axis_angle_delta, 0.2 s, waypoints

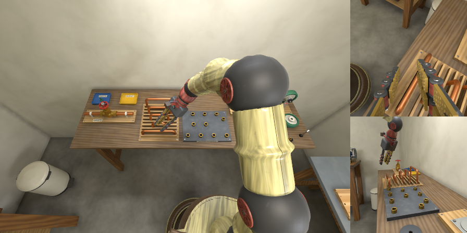R 433 397 1038, -37 48 -80, 66 74 14, 32. Camera 45 214 1772, 53 14 -84, 27 -96 0

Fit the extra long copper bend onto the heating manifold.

position: 0.3 0.8 -0.6; rotation: 0.28 0.14 -0.95 9.5
